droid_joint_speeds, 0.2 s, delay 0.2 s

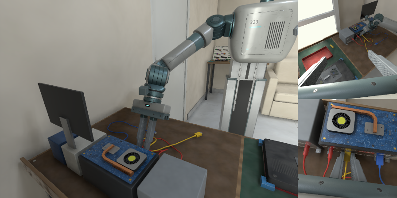R joints 44 44 -38 83 41 -77 34, 751 -450 60, 44 -9 -89, -21 -98 0, 19. L joints 73 33 -46 134 -113 87 49, 550 30 407, 51 -58 -64, -68 -73 12, 128. Torso joints 752. Base. Camera 1119 -269 400, -87 -35 -36, -35 93 -5

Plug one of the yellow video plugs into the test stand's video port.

[0.01, -0.01, 0.00, -0.03, 0.00, 0.01, -0.01, 1.00, -0.01, 0.00, 0.00, -0.02, 0.00, -0.01, -0.02, 0.00, 0.000, -0.002, 0.000, 0.00]
